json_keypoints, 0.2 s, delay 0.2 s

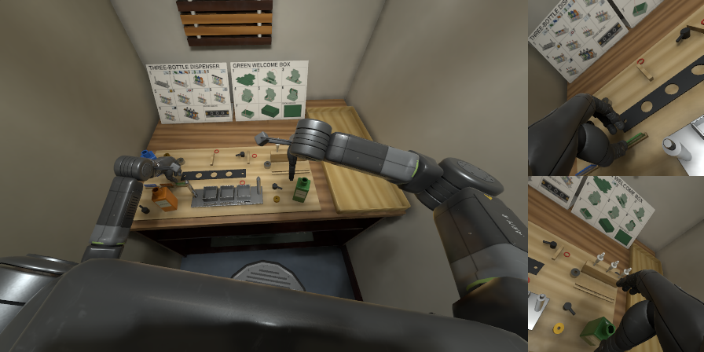R 435 -26 247, 0 0 -100, 100 0 0, 96, tips 15 -12 123, 21 106 124, 4 106 125, -13 107 122, -28 104 102. L 416 430 92, 0 0 -100, -98 -19 0, 16, tips 15 -32 124, 23 -62 125, 6 -63 125, -10 -40 66, -21 -39 60. Base. Camera 64 12 690, 56 8 -82, 15 -99 0
{"right": {"points": [435.6, -26.1, 367.0, 377.4, -26.4, 247.1, 493.4, -26.4, 246.9], "thumb": [15.0, -12.0, 123.1], "index": [21.1, 105.6, 124.2], "middle": [4.0, 106.3, 125.3], "ring": [-12.5, 106.7, 121.6], "little": [-28.1, 104.4, 102.2]}, "left": {"points": [416.9, 429.7, 212.0, 398.8, 426.2, 92.1, 434.1, 433.1, 91.9], "thumb": [15.2, -31.5, 124.4], "index": [23.4, -62.2, 125.3], "middle": [6.0, -62.8, 125.5], "ring": [-9.7, -40.2, 65.7], "little": [-21.5, -38.9, 59.5]}, "base": [0.0, 0.0, 0.000]}

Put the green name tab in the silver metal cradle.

{"right": {"points": [435.6, -26.2, 367.0, 377.3, -26.3, 247.1, 493.3, -26.3, 246.9], "thumb": [14.9, -12.0, 123.1]}, "left": {"points": [419.9, 432.9, 188.9, 401.8, 428.9, 69.0, 437.0, 436.1, 68.8], "thumb": [15.1, -31.7, 124.3], "index": [23.9, -61.7, 125.8], "ring": [-9.8, -40.2, 66.3], "little": [-21.4, -38.6, 59.2]}, "base": [0.0, -0.1, 0.000]}
